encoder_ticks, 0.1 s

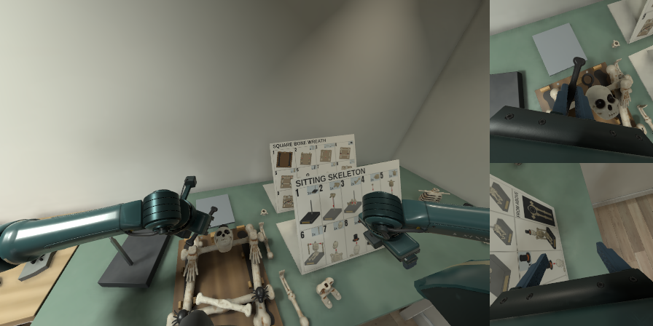R joints 62 93 -85 137 -129 100 139, 261 -465 137, -2 -57 -82, -100 2 1, 92. L joints 76 32 -89 118 -131 73 54, 452 23 149, 46 -26 -85, -57 -82 -6, 15. Torso joints 492. Base. Camera 116 -22 570, 81 -21 -55, -25 -97 0
2758,3108,1080,3609,582,3190,3625,92,2917,2409,1032,3388,563,2877,2667,15,492,0,0,2048

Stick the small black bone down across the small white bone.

2758,3108,1080,3610,582,3190,3626,92,2938,2490,1055,3430,625,2865,2605,0,492,0,0,2048
